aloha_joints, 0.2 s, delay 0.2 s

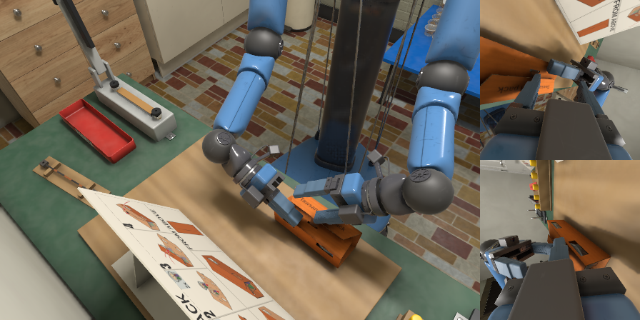R joints -3 15 73 65 -71 -5, 584 4 901, 26 87 -41, 9 -45 -89, 0. L joints -1 19 81 55 -92 7, 562 29 938, 5 -81 -58, -2 -58 81, 74. Torso joints 718. Camera 955 87 1573, -55 -30 -78, -40 92 -7
[-0.010, 0.327, 1.413, 0.952, -1.607, 0.120, 0.79, -0.056, 0.266, 1.270, 1.130, -1.244, -0.096, 0.00, 0.718]

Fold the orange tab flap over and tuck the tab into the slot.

[-0.015, 0.319, 1.428, 0.949, -1.607, -0.006, 0.79, -0.057, 0.269, 1.268, 1.123, -1.245, -0.091, 0.01, 0.718]
